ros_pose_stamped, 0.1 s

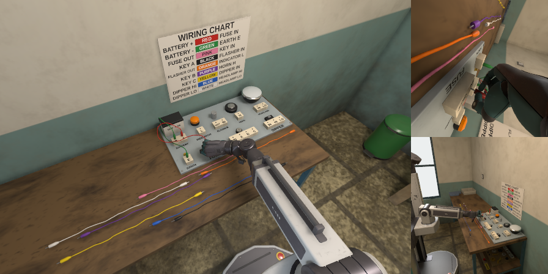R 694 77 59, 90 7 -42, -8 100 0, 0, tips 18 37 106, 20 55 103, 7 32 70, -8 29 64, -17 31 56. Base. Camera 118 295 841, 61 -23 -76, -39 -92 -3
pose: {position: {x: 0.6940, y: 0.0769, z: 0.0589}, orientation: {x: -0.036, y: 0.843, z: 0.021, w: 0.536}}
gripper: {position: 0.0000}
thumb: {thumb_x: 0.0177, thumb_y: 0.0368, thumb_z: 0.1057}
index: {index_x: 0.0197, index_y: 0.0550, index_z: 0.1026}
middle: {middle_x: 0.0070, middle_y: 0.0322, middle_z: 0.0696}
ring: {ring_x: -0.0075, ring_y: 0.0286, ring_z: 0.0635}
little: {little_x: -0.0171, little_y: 0.0306, little_z: 0.0563}
base: {forward: 0.0000, left: 0.0000, turn_left: 0.000}

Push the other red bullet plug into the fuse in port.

pose: {position: {x: 0.6926, y: 0.0761, z: 0.0590}, orientation: {x: -0.036, y: 0.843, z: 0.021, w: 0.537}}
thumb: {thumb_x: 0.0199, thumb_y: 0.0503, thumb_z: 0.0956}
index: {index_x: 0.0211, index_y: 0.0461, index_z: 0.0967}
middle: {middle_x: 0.0069, middle_y: 0.0322, middle_z: 0.0698}
ring: {ring_x: -0.0078, ring_y: 0.0288, ring_z: 0.0628}
little: {little_x: -0.0166, little_y: 0.0307, little_z: 0.0569}
base: {forward: -0.0001, left: 0.0001, turn_left: 0.000}
